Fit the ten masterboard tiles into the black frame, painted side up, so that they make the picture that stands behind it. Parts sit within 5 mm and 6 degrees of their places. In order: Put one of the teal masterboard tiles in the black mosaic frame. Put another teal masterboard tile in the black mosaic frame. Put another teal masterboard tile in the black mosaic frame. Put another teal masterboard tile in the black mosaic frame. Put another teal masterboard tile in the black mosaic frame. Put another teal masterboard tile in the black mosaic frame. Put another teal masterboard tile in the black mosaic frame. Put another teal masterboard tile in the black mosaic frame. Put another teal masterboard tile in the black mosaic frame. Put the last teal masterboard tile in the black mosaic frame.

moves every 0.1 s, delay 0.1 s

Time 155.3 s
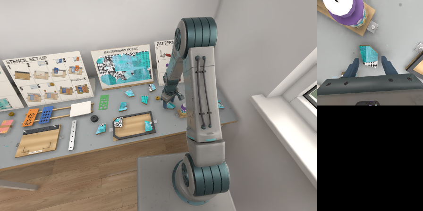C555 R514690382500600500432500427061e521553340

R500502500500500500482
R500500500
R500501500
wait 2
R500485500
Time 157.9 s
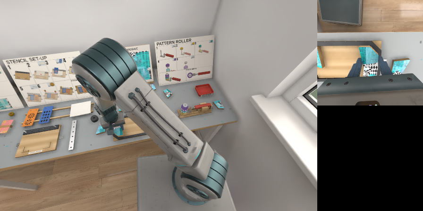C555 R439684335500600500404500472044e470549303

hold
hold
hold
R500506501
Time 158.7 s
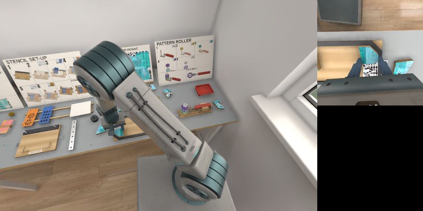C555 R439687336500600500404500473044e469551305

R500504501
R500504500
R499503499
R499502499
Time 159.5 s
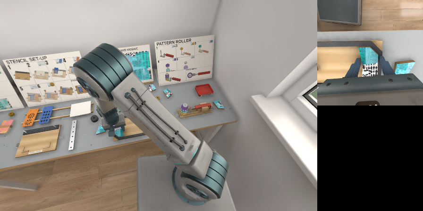C555 R439690336500600500404500473052e468553306

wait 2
R501484503
R502470509500499500518
R503470528500496500500
R505482547500494500500
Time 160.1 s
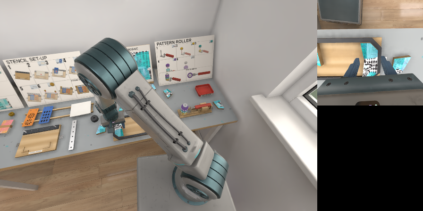C555 R439682339500600500404500472070e470550305

R506494561500493500500
R508498564500493500500
R508500565500492500500
R507500565500492500500
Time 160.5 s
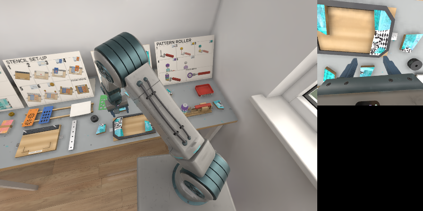C555 R442679362500600500407500462070e475552316

R506500564500492500500
R507500563501492500500
R507500564501493500500
R507501562501493500500
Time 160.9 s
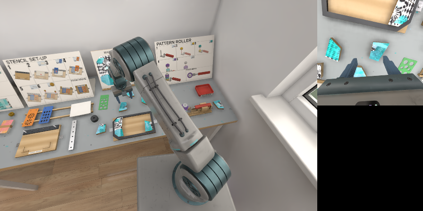C555 R445679388500600500412500452070e479562330

R506504551500494500500
R504508536500496501500
R502506519501498501500
R501502507501499500500
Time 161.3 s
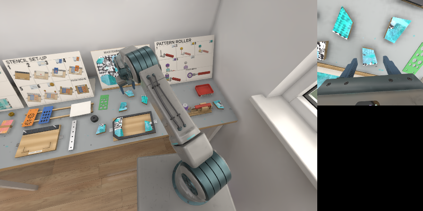C555 R447681407500600499416500445070e483575341

hold
hold
hold
R500510500500499500492
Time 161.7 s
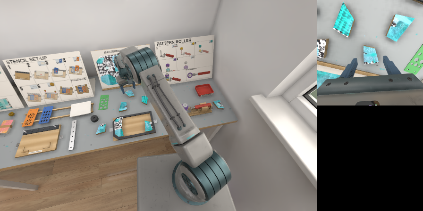C555 R447681408500600500417500445070e483577342

R500520500500497500500e495512502
R500525500500497500500
R499521500500497500500
R500513500
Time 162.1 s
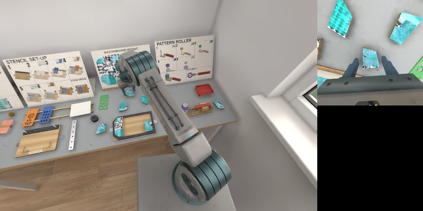C555 R447689408500600500418500442062e481581343

R500506500500499501482
hold
R500500499
hold
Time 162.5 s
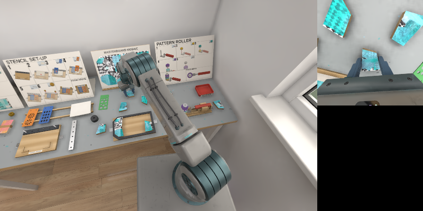C555 R447691408500600500419500441046e481583344

hold
R501483500
R501467496500501500500
R504461480500504500500
R509471460500508499500
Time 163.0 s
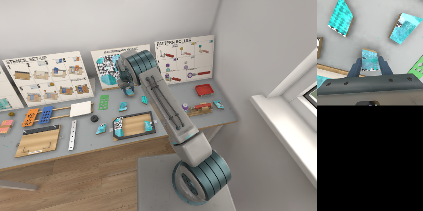C555 R447685407500600500419500441046e482578342

R512484444500512499500
R514494436500514500500
R515500434499515500500
R515500434499515500500
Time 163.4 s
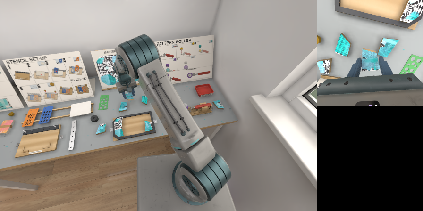C555 R451677387500600501411500454046e483560330

R514502434499514499500
R514505438499513499500
R510515455499510500500
R506522475500506500500
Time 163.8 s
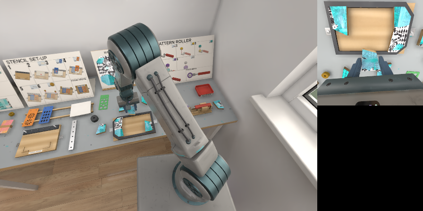C555 R457678361500600500404500473046e483548317

R503518490
hold
hold
hold
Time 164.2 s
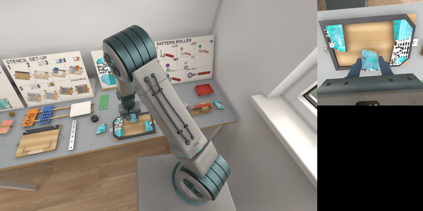C555 R458684354500600501402500478046e481549317

R500500501499500500500
R500500500
hold
R500503499
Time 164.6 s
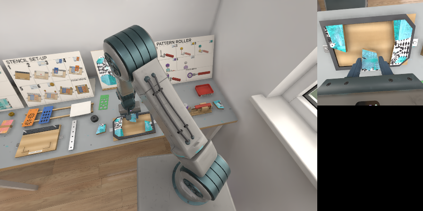C555 R458684354500600500402500478046e481549317

R500509499
R500512499
R500511500
R499507500
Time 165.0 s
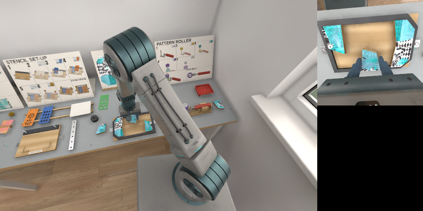C555 R458687354500600500402500478046e480551319

R499504501
R500502501
R500502500
R500501500500500500508
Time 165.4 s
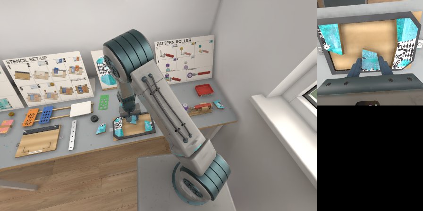C555 R458690354500600500402500478046e479553320

R500501500
hold
hold
hold
